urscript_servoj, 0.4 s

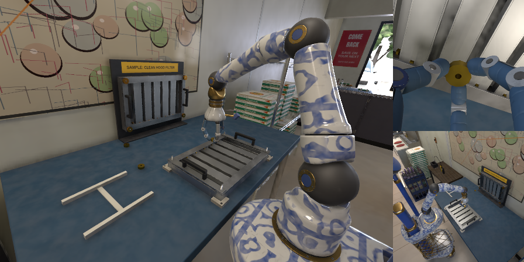R joints 39 25 25 100 -14 61 -91, 481 -153 964, -4 -2 -100, 11 99 -3, 22, tips 0 -19 146, 17 9 146, -16 10 146. Torso joints 502. Base. Camera 73 455 1301, 59 -70 -39, -74 -66 7
servoj([0.6764, 0.4304, 0.4446, 1.7420, -0.2460, 1.0565, -1.5940])
rq_move(216)
set_thumb([0.000, -0.019, 0.146])
set_index([0.017, 0.009, 0.146])
set_middle([-0.016, 0.010, 0.146])
set_torso([0.502])
set_base([0.000, 0.000, 0.0000])

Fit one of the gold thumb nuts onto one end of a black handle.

servoj([0.6971, 0.1599, 0.5644, 2.1166, -0.1500, 0.9336, -1.7897])
rq_move(242)
set_thumb([0.000, -0.011, 0.143])
set_index([0.008, 0.002, 0.141])
set_middle([-0.008, 0.003, 0.142])
